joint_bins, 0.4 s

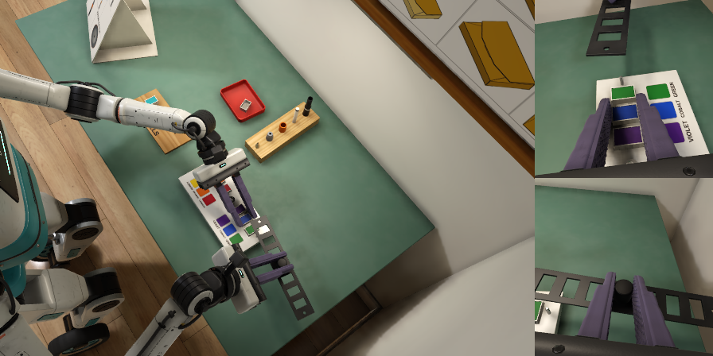R joints 20 55 -11 113 41 -61 -155, 598 -365 108, 82 6 -57, 7 -100 0, 21. L joints 53 -9 -41 56 -116 60 -45, 574 -210 34, 15 -80 -58, -98 -19 1, 31. Torso joints 288. Camera 381 -543 1080, 25 36 -90, 91 -40 9

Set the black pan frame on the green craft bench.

128 128 128 128 128 128 128 22 128 128 128 128 128 128 128 92 128
